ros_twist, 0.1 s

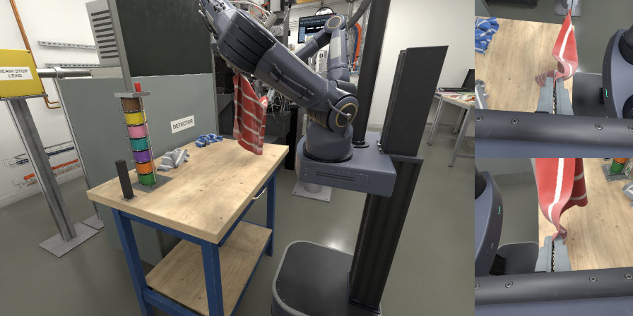R 375 -163 1106, 1 78 -63, 100 -1 0, 2. L 418 101 1255, 0 -62 -78, -100 0 0, 2. Base. Camera 20 907 1247, 42 -83 -37, -90 -44 -3

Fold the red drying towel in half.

right_twist: {linear: {x: 0.003, y: -0.073, z: 0.074}, angular: {x: -0.65, y: 0.00, z: 0.01}}
right_gripper: {position: 0.000}
left_twist: {linear: {x: -0.045, y: 0.072, z: -0.096}, angular: {x: 0.38, y: 0.00, z: 0.00}}
left_gripper: {position: 0.000}
cmd_vel: {linear: {x: 0.000, y: 0.000}, angular: {z: 0.00}}
